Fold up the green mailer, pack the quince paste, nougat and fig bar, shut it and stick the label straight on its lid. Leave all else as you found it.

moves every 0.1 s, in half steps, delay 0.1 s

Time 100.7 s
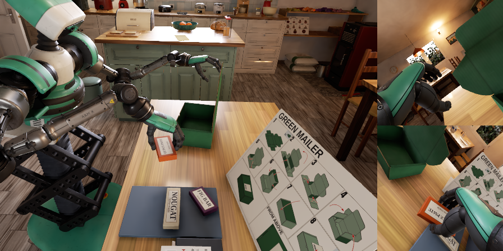C532 R487613409500600499593500538051t516513625i521578626m504578626r487577621l473575609e403584345 L534600535568571480432571519065t515494624i521413626m504413625r488413622l473412610e411621567

R534504611502460499500t499512499m500497499r501498500
R533506610500462500500
R534506611500462500500
R534506611502462499500
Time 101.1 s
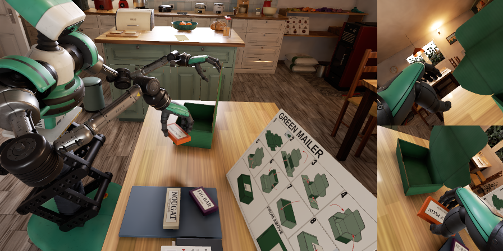C532 R494614432499600500579501562051t515513625i521578626m504578626r488578622l473575609e422590357 L534600535568571480432571519065t515494624i521413626m504413625r488413622l473412610e411621567

R534506611502462499500e571510574
R533506610500462497500e568502579
R533506610500462497500
R534506611502462499500
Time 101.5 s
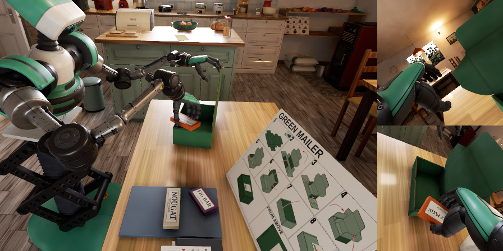C532 R501616455500600500559500581051t515513625i521578626m504578626r488578622l473575609e436592374 L534600535568571480432571519065t515494624i521413626m504413625r488413622l473412610e411621567

R534506611500462500500
R536506610502462499500
R535506608502462499500
R535506608502462499500
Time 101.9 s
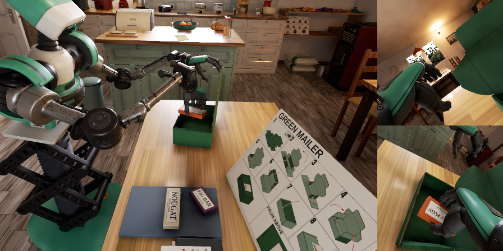C532 R508618477499600500534500594051t515513625i521578626m504578626r488578622l473575609e446590397 L534600535568571480432571519065t515494624i521413626m504413625r488413622l473412610e411621567

R533506602500464497500
R521504566500476497500
R509500526
hold
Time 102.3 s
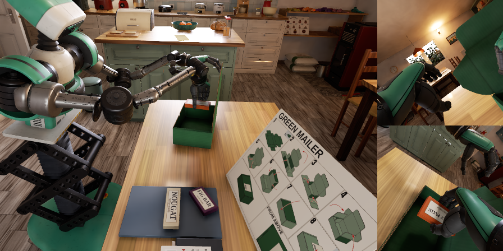C532 R513619492500600499517501599051t515513625i521578626m504578626r488578622l473575609e448586417 L534600535568571480432571519065t515494624i521413626m504413625r488413622l473412610e411621567

hold
hold
R500498500
R500514500
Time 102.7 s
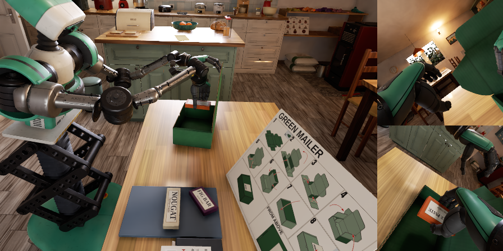C532 R513619492500600500517500598051t515513625i521578626m504578626r488578622l473575609e448586416 L534600535568571480432571519065t515494624i521413626m504413625r488413622l473412610e411621567

R499542498
R500566497
R500574497e493530498
R500574500e493526500
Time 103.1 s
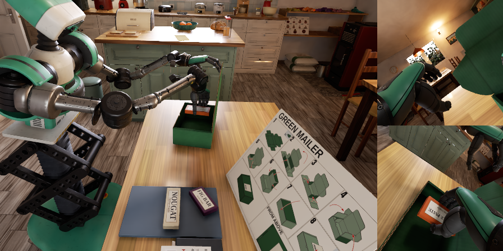C532 R513630492500600500518500598051t515513625i521578626m504578626r488578622l473575609e447591416 L534600535568571480432571519065t515494624i521413626m504413625r488413622l473412610e411621567

R500572500e492528503
R497566500e494528505
R499548498
R500526500t500506500i500497500m500498500r500499500
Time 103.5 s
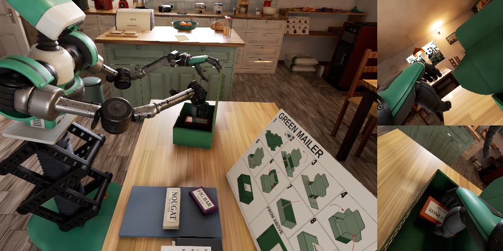C532 R513644491500600500518500598051t515513625i521578626m504578626r488578622l473575609e446596416 L534600535568571480432571519065t515494624i521413626m504413625r488413622l473412610e411621567

R498510501t500501500i500499500m500499500r500499500
Rt500499500i500501500m500501500r500501500l500501500
Rt500499500i500502500m500502500r500502500l500502500
R500498500t500499500i500503500m500503500r500503500l500503500
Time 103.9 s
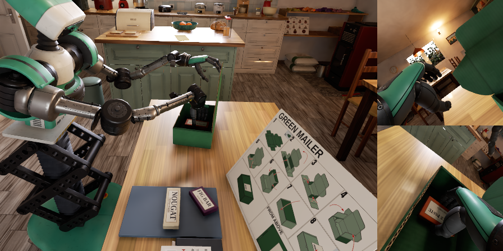C532 R513645492500600500518500598054t515510625i521580626m504579626r488579622l473576609e445597417 L534600535568571480432571519065t515494624i521413626m504413625r488413622l473412610e411621567

Rt500498500i500503500m500503500r500503500l500504500
Rt500495500i500506500m500506500r500507500l500509500
Rt500497500l500510500
Rt500499500i500503500
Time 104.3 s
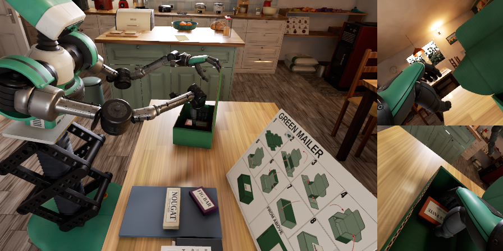C532 R513645492500600500518500598064t515507625i521585626m504585626r488585622l473585609e446597417 L534600535568571480432571519065t515494624i521413626m504413625r488413622l473412610e411621567

hold
Rl500501500
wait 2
R500470500
R500438500t500501500m500499500r500499500l500499500
R500410500t500504500i500499500
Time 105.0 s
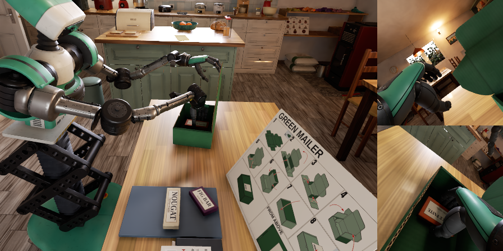C532 R513641492500600500518500598064t515507625i521586626m504586626r488586622l473588609e446595416 L534600535568571480432571519065t515494624i521413626m504413625r488413622l473412610e411621567

R499398498t500501500
R497392492t500503500m500499500
R494396482t500499500m500500499
R488412457500502500500e506466454
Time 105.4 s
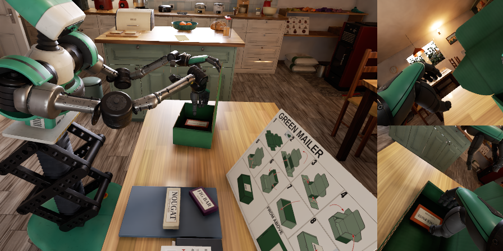C532 R513621491500600500518500598060t515510625i521585626m504585626r488586622l473587609e448587414 L534600535568571480432571519065t515494624i521413626m504413625r488413622l473412610e411621567

R484430430501506502500
R478454409501512502500
R476472399500520503500
R473488396498524501500
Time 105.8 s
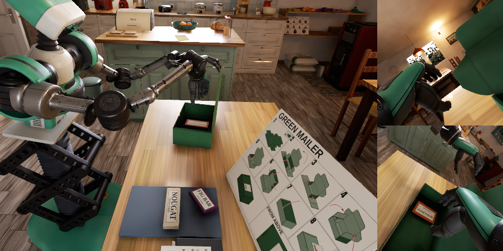C532 R509608476500600501523499597061t515509625i521585626m504585625r488586622l473588609e447586397 L534600535568571480432571519065t515494624i521413626m504413625r488413622l473412610e411621567

R474494393500524500500
R477500393500524500500e458512402
R481500393500524503500e455504411
R485502392500524503500
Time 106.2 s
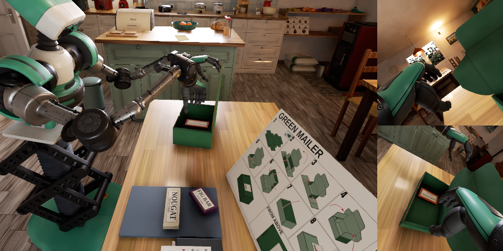C532 R504607455501600500540499592061t515509625i521585626m504585625r488586622l473588609e438588376 L534600535568571480432571519065t515494624i521413626m504413625r488413622l473412610e411621567

R490500391501524502500
R495500392500524500500
R500500391498524501500
R505500392498524501500
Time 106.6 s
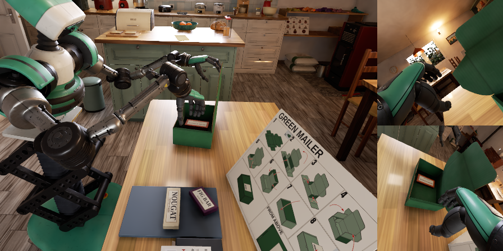C532 R503607432501600501555499583061t515509625i521585626m504585625r488586622l473588609e428589363 L534600535568571480432571519065t515494624i521413626m504413625r488413622l473412610e411621567

R510500391500524503500
R514500393500524500500e460486462
R517502394500524500500
R519502394500524500500
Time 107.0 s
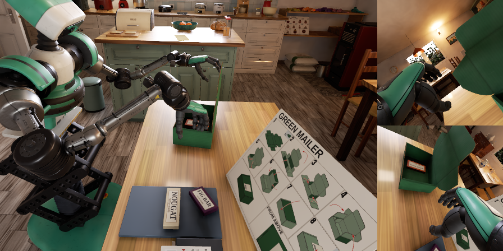C532 R505607410500600500569500573061t515509625i521585626m504585625r488586622l473588609e419587355 L534600535568571480432571519065t515494624i521413626m504413625r488413622l473412610e411621567

R522508395500524500500
R523516396498524501500
R524530401498524501500
R526552420500524500500
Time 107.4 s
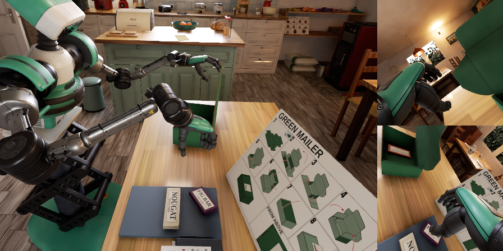C532 R510609389499600501580500560061t515509625i521585626m504585625r488586622l473588609e415587351 L534600535568571480432571519065t515494624i521413626m504413625r488413622l473412610e411621567

R524574441499522498500
R522594469499516498500
R521594487499510498500e498520504
R512564499
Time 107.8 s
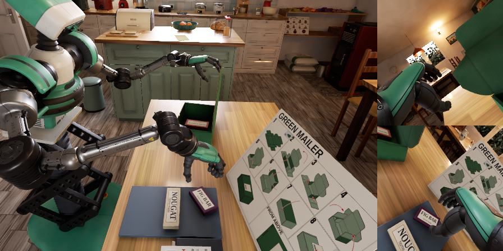C532 R514625378500600501588500548061t515509625i521585626m504585625r488586622l473588609e413591351 L534600535568571480432571519065t515494624i521413626m504413625r488413622l473412610e411621567

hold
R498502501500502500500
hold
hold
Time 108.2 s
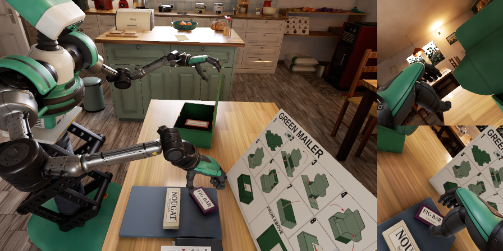C532 R515631378500600501589500547061t515509625i521585626m504585625r488586622l473588609e413591352 L534600535568571480432571519065t515494624i521413626m504413625r488413622l473412610e411621567

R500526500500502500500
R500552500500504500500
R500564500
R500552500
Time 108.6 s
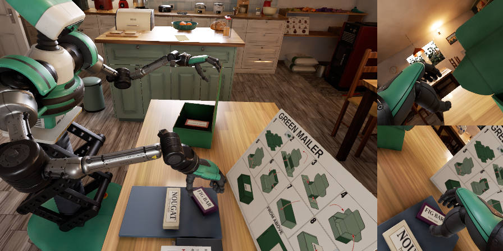C532 R515638378500600501589500545061t515509625i521585626m504585625r488586622l473588609e413594352 L534600535568571480432571519065t515494624i521413626m504413625r488413622l473412610e411621567

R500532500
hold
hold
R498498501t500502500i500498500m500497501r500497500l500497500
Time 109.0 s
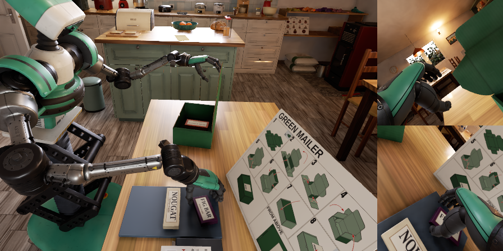C532 R516643378500600501589500545062t515508625i521585626m504585625r488586622l473588609e413595352 L534600535568571480432571519065t515494624i521413626m504413625r488413622l473412610e411621567

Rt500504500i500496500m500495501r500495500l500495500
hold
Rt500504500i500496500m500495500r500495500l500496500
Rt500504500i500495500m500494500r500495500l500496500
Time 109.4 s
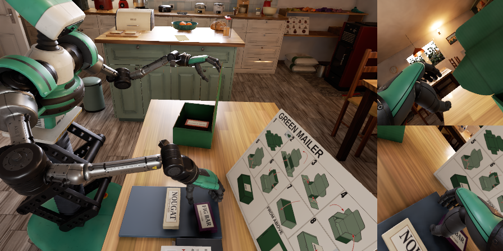C532 R516643378500600501589500545055t515512625i521581626m504581626r488581622l473583609e412595352 L534600535568571480432571519065t515494624i521413626m504413625r488413622l473412610e411621567

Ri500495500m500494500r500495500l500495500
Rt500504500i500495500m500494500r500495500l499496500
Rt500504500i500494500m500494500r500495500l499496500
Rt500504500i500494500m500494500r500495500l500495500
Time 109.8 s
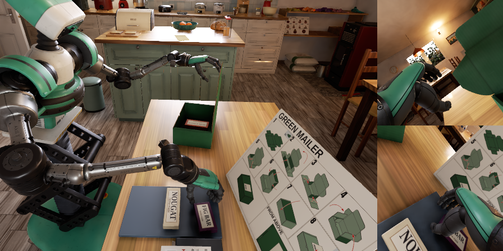C532 R516643378500600501589500545044t515516625i521576626m504574626r488575622l473577609e412595352 L534600535568571480432571519065t515494624i521413626m504413625r488413622l473412610e411621567

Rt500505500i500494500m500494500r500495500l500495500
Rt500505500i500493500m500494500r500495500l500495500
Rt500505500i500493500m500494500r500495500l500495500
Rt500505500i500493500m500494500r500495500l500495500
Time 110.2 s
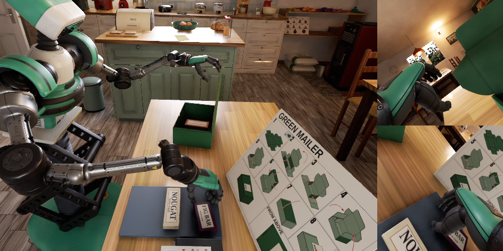C532 R516643378500600501589500545031t515521625i521568626m504566626r488569622l472571609e412595352 L534600535568571480432571519065t515494624i521413626m504413625r488413622l473412610e411621567

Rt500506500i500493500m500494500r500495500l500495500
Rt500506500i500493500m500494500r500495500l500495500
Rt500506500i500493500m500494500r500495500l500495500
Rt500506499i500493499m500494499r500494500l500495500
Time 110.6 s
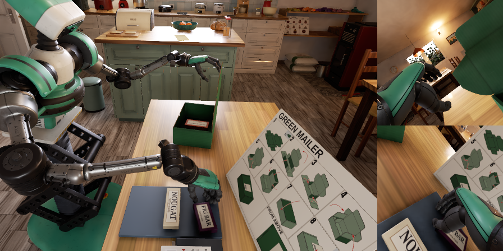C532 R516643378500600501589500545016t515528625i521559626m504559626r488563622l472565609e412595352 L534600535568571480432571519065t515494624i521413626m504413625r488413622l473412610e411621567

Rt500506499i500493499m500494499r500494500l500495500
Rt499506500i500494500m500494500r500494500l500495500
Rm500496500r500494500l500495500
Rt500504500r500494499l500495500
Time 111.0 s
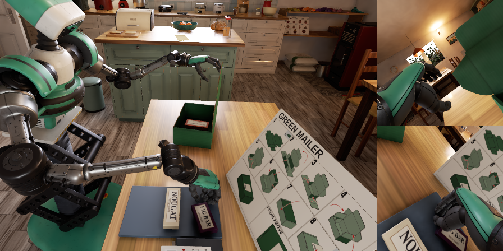C532 R516643378500600501589500545002t515534624i521552626m504552626r488556622l472559609e412595352 L534600535568571480432571519065t515494624i521413626m504413625r488413622l473412610e411621567

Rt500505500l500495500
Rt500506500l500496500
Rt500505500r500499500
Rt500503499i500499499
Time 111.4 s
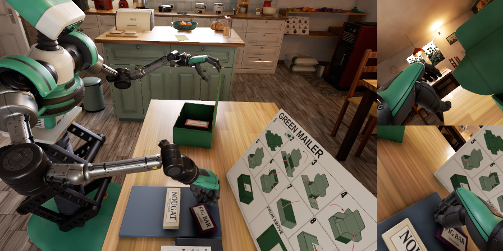C532 R516643378500600501589500545000t515539625i521551626m504550625r488552621l472554609e412595352 L534600535568571480432571519065t515494624i521413626m504413625r488413622l473412610e411621567

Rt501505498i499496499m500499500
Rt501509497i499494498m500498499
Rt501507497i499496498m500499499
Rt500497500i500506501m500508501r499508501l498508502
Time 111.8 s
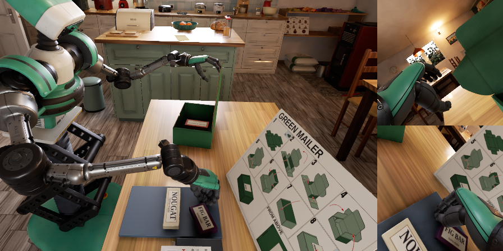C532 R516643378500600501589500545000t515542624i521551626m504550625r488551622l472553609e412595352 L534600535568571480432571519065t515494624i521413626m504413625r488413622l473412610e411621567

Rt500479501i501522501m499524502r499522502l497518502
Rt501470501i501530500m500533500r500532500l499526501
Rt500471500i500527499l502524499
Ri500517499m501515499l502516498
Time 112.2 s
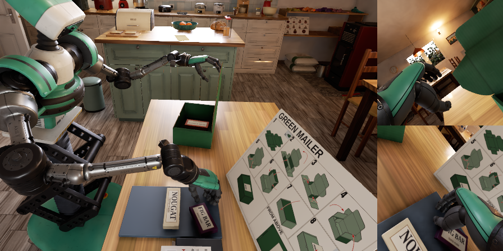C532 R516643378500600501589500545040t515520625i522574627m503576626r487576623l470574612e412595352 L534600535568571480432571519065t515494624i521413626m504413625r488413622l473412610e411621567

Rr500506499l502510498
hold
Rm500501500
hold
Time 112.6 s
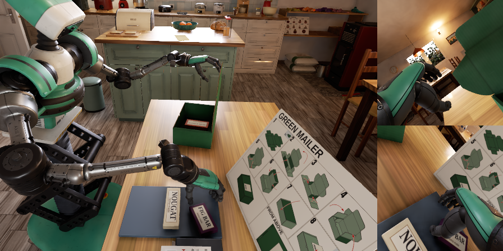C532 R516643378500600501589500545062t515508624i521585626m504585626r487586621l473588609e412595352 L534600535568571480432571519065t515494624i521413626m504413625r488413622l473412610e411621567

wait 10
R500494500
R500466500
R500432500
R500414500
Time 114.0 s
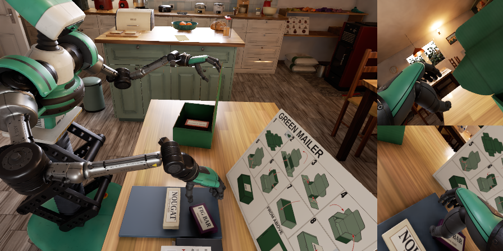C532 R516637378500600501589500545062t515508624i521585626m504585626r487586621l473588609e413593352 L534600535568571480432571519065t515494624i521413626m504413625r488413622l473412610e411621567

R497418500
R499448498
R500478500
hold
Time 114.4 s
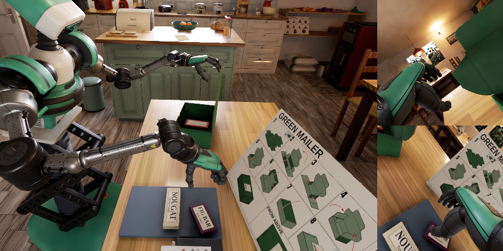C532 R515626378500600501589500545062t515508624i521585626m504585626r487586621l473588609e414590352 L534600535568571480432571519065t515494624i521413626m504413625r488413622l473412610e411621567

hold
R500510466500506500500
R498520432500512500500
R498526412500514500500
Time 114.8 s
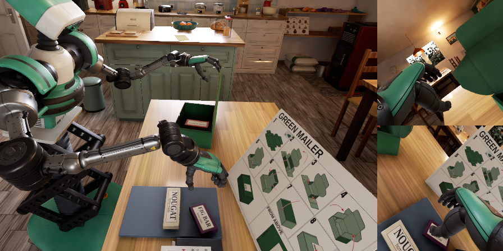C532 R515628371500600501591500541062t515508624i521585626m504585626r487586621l473588609e412591351 L534600535568571480432571519065t515494624i521413626m504413625r488413622l473412610e411621567

R498522420500514500500e487494489
R500512448
R499504481
hold
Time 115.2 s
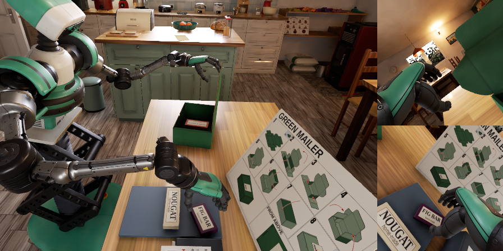C532 R515631360500600501593500536062t515508624i521585626m504585626r487586621l473588609e411590349 L534600535568571480432571519065t515494624i521413626m504413625r488413622l473412610e412621567

hold
R498526504500502500500
R499554506500504500500
R499564506
